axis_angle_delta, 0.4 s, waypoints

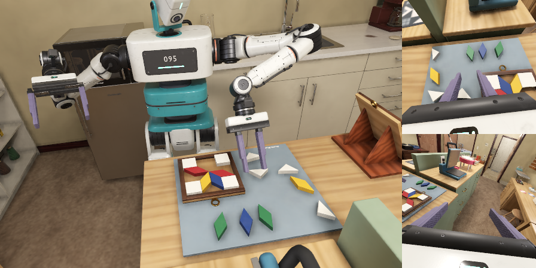R 433 -322 269, 84 31 -44, 40 -91 11, 128. L 520 256 96, 61 9 -79, 16 -99 1, 48. Base. Camera 1144 90 669, -82 1 -57, 5 100 -6

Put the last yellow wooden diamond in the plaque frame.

right position: 0.0 0.0 0.0; rotation: -0.67 0.25 -0.70 0.1
left position: 2.1 15.1 -2.4; rotation: -0.04 0.58 0.81 4.7; gripper: 4.9
base: 0.0 0.0 0.0
